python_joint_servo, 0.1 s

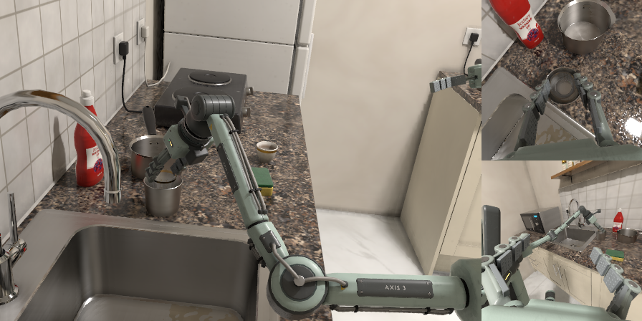R joints 61 35 1 119 -62 78 19, 397 -90 320, 7 100 -7, 92 -9 -39, 116. L joints 79 50 -42 73 61 -87 10, 744 421 96, 62 -2 -79, -3 -100 0, 50. Torso joints 284. Camera -43 957 579, 65 -63 -43, -66 -75 9
right.servo_j([1.057, 0.610, 0.012, 2.078, -1.091, 1.363, 0.336])
right.gripper.move(0.116)
left.servo_j([1.371, 0.870, -0.727, 1.282, 1.067, -1.519, 0.175])
left.gripper.move(0.050)
torso.move(0.284)

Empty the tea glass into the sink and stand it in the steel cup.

left.servo_j([1.370, 0.871, -0.727, 1.283, 1.067, -1.519, 0.176])
left.gripper.move(0.072)
